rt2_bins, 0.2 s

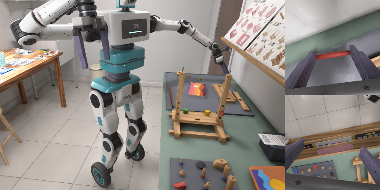R 313 -394 1149, 14 3 -99, -26 97 0, 128. L 461 772 838, 53 21 -82, 37 -93 0, 79. Base. Camera 961 -850 1379, -59 68 -44, 74 67 3

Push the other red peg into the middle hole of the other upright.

0 128 128 128 128 128 128 0 119 106 128 129 128 81 118 128 128 128
